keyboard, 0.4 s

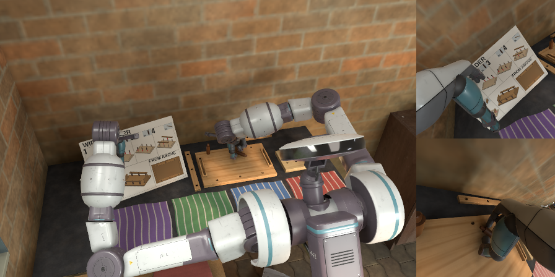R 141 1239 1387, 15 99 -5, 53 -3 84, 14, tips 24 34 133, 26 82 135, 9 54 93. L -363 1014 1122, 0 100 0, 22 0 -97, 119, tips 21 14 152, 30 -130 154, 6 -130 154. Base. Camera 1261, -1 63 77, 100 1 0

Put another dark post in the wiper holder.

R> x8 thumb 0 5 0 index 2 -5 0
